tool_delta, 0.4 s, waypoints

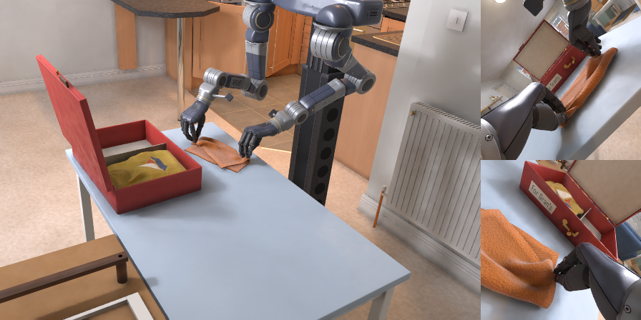R -124 748 1530, 0 100 0, -67 0 -74, 0, tips 13 39 125, 21 51 126, 4 50 125, -12 47 122, -28 49 109. L 64 747 1430, -36 88 -32, 85 45 28, 0, tips 14 -42 124, 18 -56 125, 4 -56 127, -13 -48 122, -27 -51 109. Base. Camera 776, 3 48 88, 100 -6 0

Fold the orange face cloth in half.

R503508500500500496500t507537481i498478490m501490495r500500500l500500500 L499501500t506467482i501519492m501514493r500500500l500500500 B500500500
